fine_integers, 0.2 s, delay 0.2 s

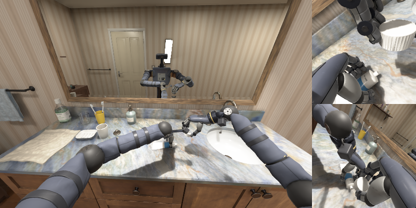R 619 -153 1047, -1 34 -94, 50 82 29, 28, tips 15 24 124, 21 68 125, 4 67 125, -12 62 122, -28 64 109. L 649 -67 931, 0 -14 -99, -100 9 -1, 49, tips 15 -15 124, 21 -79 126, 4 -79 125, -12 -80 122, -27 -82 110. Camera 143 4 1432, 91 5 -41, 5 -100 0
61865,-15315,104660,-7731,-29006,-5106,2825,1518,2447,12417,2128,6794,12523,429,6749,12505,-1237,6218,12185,-2781,6377,10916,64917,-6700,93092,20499,-22472,1573,4884,1536,-1524,12416,2090,-7889,12560,416,-7928,12498,-1238,-7994,12168,-2731,-8203,10958

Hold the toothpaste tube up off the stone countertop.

61825,-15304,104674,-7730,-29007,-5107,1323,1624,3700,12124,2058,5842,12256,395,6428,12402,-1237,6218,12181,-2773,6453,10917,64937,-6712,92171,20512,-22456,1579,3624,1544,-2101,12417,2088,-7010,12562,416,-7306,12497,-1237,-7212,12170,-2733,-7813,10955
